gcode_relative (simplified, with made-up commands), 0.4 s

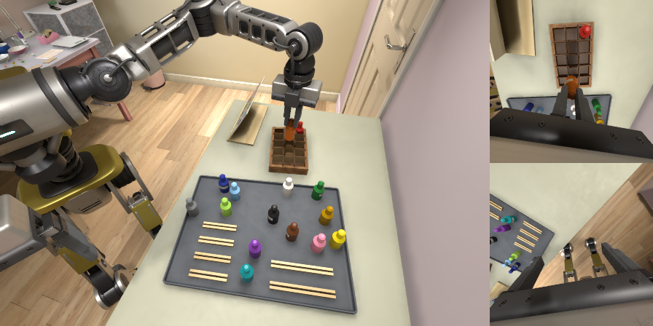R 403 16 267, 0 0 -100, 0 -100 0, 110. L 305 578 163, 0 0 -100, 88 47 0, 15. Base. Camera 623 184 560, -54 38 -75, 62 79 -4

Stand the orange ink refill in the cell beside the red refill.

T2 G91 G1 X-16.4 Y64.7 Z-0.4 A0.2 B0.1 C37.4 S0.5
